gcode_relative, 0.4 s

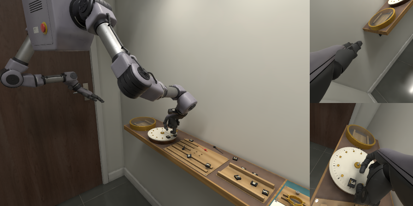R 315 -409 55, -10 5 -99, 52 85 -1, 13, tips 15 26 109, 23 66 110, 5 43 74, -11 40 66, -27 38 60. L 241 239 108, 0 0 -100, -82 57 0, 29, tips 56 -104 75, 30 -143 96, 5 -153 102, -20 -145 97, -44 -123 85. Base. Camera -418 -856 466, 77 58 -28, 60 -80 0

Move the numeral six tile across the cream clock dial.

T1 G91 G1 X22.7 Y-9.5 Z-9.8 A-2.5 B-10.9 C17.6 S13.9
T2 G91 G1 X0.0 Y0.0 Z0.0 A0.0 B0.0 C0.0 S28.8
